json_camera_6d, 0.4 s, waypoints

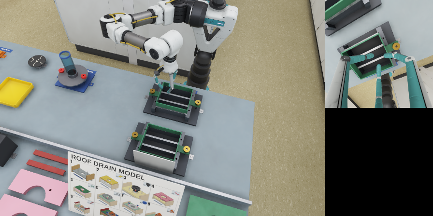R 22 -103 1142, -4 56 83, -31 -79 52, 36, tips 0 -25 200, 21 12 200, -21 12 199. Base. Camera 1861, 5 -56 -83
{"arm": {"position": [0.022, -0.103, 1.142], "rotation": [-0.950, 0.234, -0.209, -0.310, -0.794, 0.523], "gripper": 0.036, "thumb": [0.000, -0.025, 0.200], "index": [0.021, 0.012, 0.200], "middle": [-0.021, 0.012, 0.199]}, "base": [0.000, 0.000, 0.000]}

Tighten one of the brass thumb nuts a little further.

{"arm": {"position": [-0.043, -0.113, 1.161], "rotation": [-0.534, 0.687, -0.493, -0.844, -0.466, 0.266], "gripper": 0.036, "thumb": [0.000, -0.025, 0.200], "index": [0.021, 0.012, 0.200], "middle": [-0.021, 0.012, 0.199]}, "base": [0.000, 0.000, 0.000]}
